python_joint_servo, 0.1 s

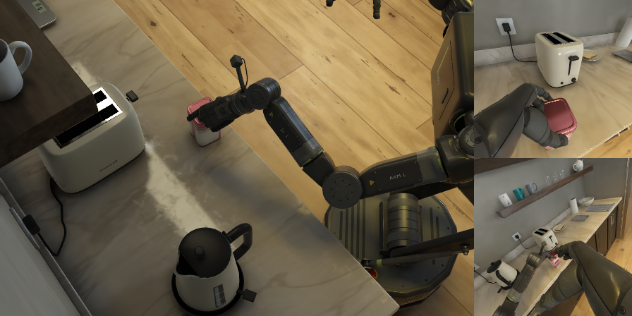R joints 108 48 -49 134 -99 85 -53, 340 -61 417, 23 81 -54, 96 -28 -1, 96, tips 15 -12 123, 21 106 124, 4 106 125, -13 107 122, -28 104 102. L joints 66 14 -48 74 21 -75 92, 693 77 116, 37 -45 -81, -77 -63 0, 52, tips 15 -1 125, 15 -91 126, 6 -45 63, -10 -42 56, -22 -41 51. Torso joints 322. Camera 500 1007 1447, 6 -51 -86, -99 -12 1
right.servo_j([1.878, 0.845, -0.855, 2.339, -1.727, 1.482, -0.920])
right.gripper.move(0.096)
right.move_thumb(0.015, -0.012, 0.123)
right.move_index(0.021, 0.106, 0.124)
right.move_middle(0.004, 0.106, 0.125)
right.move_ring(-0.013, 0.107, 0.122)
right.move_little(-0.028, 0.104, 0.102)
left.servo_j([1.146, 0.250, -0.841, 1.291, 0.358, -1.315, 1.600])
left.gripper.move(0.052)
left.move_thumb(0.015, -0.001, 0.125)
left.move_index(0.015, -0.091, 0.126)
left.move_middle(0.006, -0.045, 0.063)
left.move_ring(-0.010, -0.042, 0.056)
left.move_little(-0.022, -0.041, 0.051)
torso.move(0.322)

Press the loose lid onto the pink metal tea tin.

left.servo_j([1.139, 0.249, -0.842, 1.285, 0.353, -1.304, 1.601])
left.gripper.move(0.037)
left.move_thumb(0.016, -0.036, 0.122)
left.move_index(0.017, -0.055, 0.122)
left.move_ring(-0.010, -0.042, 0.057)
left.move_little(-0.021, -0.041, 0.052)
